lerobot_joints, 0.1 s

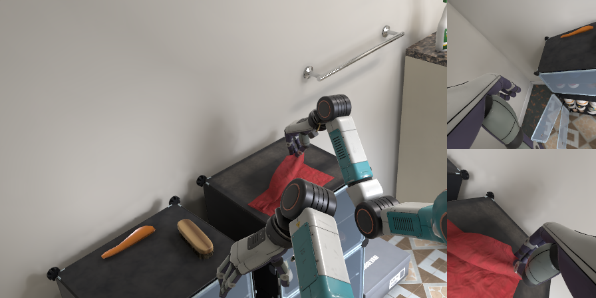R joints 44 41 51 83 10 -97 -22, 418 -726 77, 7 -6 -100, 80 -59 9, 0, tips 17 42 119, 22 57 122, 4 55 123, -12 50 120, -28 53 107. L joints 118 20 -81 101 77 -96 79, 520 -33 248, 0 0 -100, -100 0 0, 93, tips 15 10 122, 21 -103 119, 4 -105 123, -13 -106 119, -28 -102 98. Torso joints 320. Camera 446 761 1057, 11 -84 -54, -99 -6 -10
{"right_j1.pos": 43.6, "right_j2.pos": 40.6, "right_j3.pos": 50.6, "right_j4.pos": 83.3, "right_j5.pos": 9.9, "right_j6.pos": -96.9, "right_j7.pos": -22.4, "right_grip.pos": 0, "right_thumb_x.pos": 16.9, "right_thumb_y.pos": 42.3, "right_thumb_z.pos": 119.2, "right_index_x.pos": 21.7, "right_index_y.pos": 57.0, "right_index_z.pos": 121.6, "right_middle_x.pos": 4.1, "right_middle_y.pos": 54.8, "right_middle_z.pos": 122.6, "right_ring_x.pos": -12.3, "right_ring_y.pos": 50.0, "right_ring_z.pos": 119.8, "right_little_x.pos": -27.8, "right_little_y.pos": 52.7, "right_little_z.pos": 106.8, "left_j1.pos": 118.4, "left_j2.pos": 20.3, "left_j3.pos": -81.3, "left_j4.pos": 101.3, "left_j5.pos": 76.9, "left_j6.pos": -96.0, "left_j7.pos": 79.3, "left_grip.pos": 100, "left_thumb_x.pos": 15.0, "left_thumb_y.pos": 9.7, "left_thumb_z.pos": 122.0, "left_index_x.pos": 21.2, "left_index_y.pos": -103.4, "left_index_z.pos": 119.0, "left_middle_x.pos": 4.0, "left_middle_y.pos": -105.0, "left_middle_z.pos": 122.9, "left_ring_x.pos": -12.5, "left_ring_y.pos": -105.6, "left_ring_z.pos": 119.4, "left_little_x.pos": -28.4, "left_little_y.pos": -101.5, "left_little_z.pos": 98.4, "t1.pos": 319.7}

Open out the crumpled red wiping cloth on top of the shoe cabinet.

{"right_j1.pos": 41.1, "right_j2.pos": 41.0, "right_j3.pos": 55.3, "right_j4.pos": 85.7, "right_j5.pos": 16.9, "right_j6.pos": -100.0, "right_j7.pos": -29.9, "right_grip.pos": 0, "right_thumb_x.pos": 18.3, "right_thumb_y.pos": 57.9, "right_thumb_z.pos": 111.8, "right_index_x.pos": 20.0, "right_index_y.pos": 43.5, "right_index_z.pos": 116.4, "right_middle_x.pos": 4.9, "right_middle_y.pos": 49.3, "right_middle_z.pos": 120.0, "right_ring_x.pos": -12.4, "right_ring_y.pos": 49.9, "right_ring_z.pos": 119.8, "right_little_x.pos": -27.4, "right_little_y.pos": 52.9, "right_little_z.pos": 107.3, "left_j1.pos": 118.4, "left_j2.pos": 20.3, "left_j3.pos": -81.3, "left_j4.pos": 101.3, "left_j5.pos": 76.9, "left_j6.pos": -96.0, "left_j7.pos": 79.3, "left_grip.pos": 100, "left_thumb_x.pos": 15.0, "left_thumb_y.pos": 9.7, "left_thumb_z.pos": 122.0, "left_index_x.pos": 21.2, "left_index_y.pos": -103.4, "left_index_z.pos": 119.0, "left_middle_x.pos": 4.0, "left_middle_y.pos": -105.0, "left_middle_z.pos": 122.9, "left_ring_x.pos": -12.5, "left_ring_y.pos": -105.6, "left_ring_z.pos": 119.4, "left_little_x.pos": -28.4, "left_little_y.pos": -101.5, "left_little_z.pos": 98.4, "t1.pos": 319.7}
